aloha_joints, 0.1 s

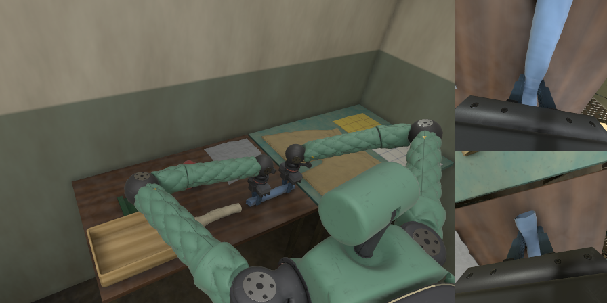R joints 106 50 -122 118 -90 68 -33, 673 -232 18, 0 0 -100, -99 -15 0, 25. L joints 85 25 -96 111 82 -84 5, 645 -59 17, 0 1 -100, -99 -15 0, 25. Torso joints 585. Camera -224 486 1073, 72 -32 -62, -35 -93 7
[1.480, 0.433, -1.672, 1.942, 1.437, -1.474, 0.096, 0.23, 1.856, 0.864, -2.135, 2.055, -1.572, 1.178, -0.583, 0.23, 0.585]

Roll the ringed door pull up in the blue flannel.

[1.479, 0.434, -1.671, 1.941, 1.440, -1.474, 0.092, 0.14, 1.856, 0.865, -2.134, 2.056, -1.575, 1.175, -0.579, 0.14, 0.585]
